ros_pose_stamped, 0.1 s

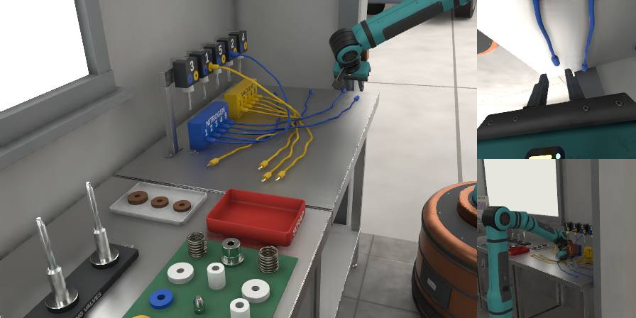R 562 67 859, 3 -64 -77, 100 4 0, 31. Camera 89 1572 1349, 49 -76 -44, -85 -52 -6
pose: {position: {x: 0.5625, y: 0.0670, z: 0.8587}, orientation: {x: 0.652, y: 0.676, z: -0.237, w: 0.248}}
gripper: {position: 0.0308}

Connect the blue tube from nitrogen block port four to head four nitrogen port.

pose: {position: {x: 0.5634, y: 0.0635, z: 0.8551}, orientation: {x: 0.650, y: 0.678, z: -0.237, w: 0.248}}
gripper: {position: 0.0268}
